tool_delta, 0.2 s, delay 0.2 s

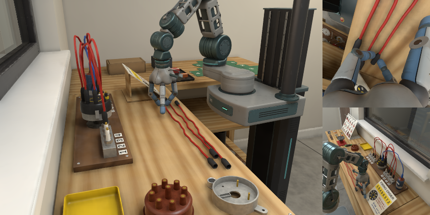R 0 405 1117, 0 100 7, -100 0 2, 14, tips 0 -16 158, 125 0 138, 0 16 157, -124 0 138. Base. Camera 1283, -1 36 93, 100 2 0

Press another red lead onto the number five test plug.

R500500503500500500486t500513492i491500507m500480488r509500507 B500500500
